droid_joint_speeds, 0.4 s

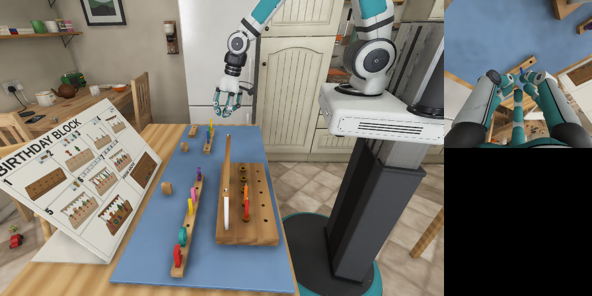R joints -7 15 126 5 27 -11, 528 65 172, 22 6 -97, 95 23 23, 20, tips 0 -18 147, 17 -6 147, 11 15 146, -10 15 147, -17 -5 146. Torso joints 766. Base. Camera 311 825 473, 25 -83 -51, -96 -27 -2

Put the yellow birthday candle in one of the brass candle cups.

[0.46, 0.46, -0.48, 0.20, 0.06, -0.61, 0.87, 0.000, 0.000, 0.000, 0.000, 0.000, 0.000, 0.000, 0.000, 0.000, 0.000, 0.000, 0.000, 0.000, 0.000, 0.000, 0.000, 0.000, 0.000, 0.000]
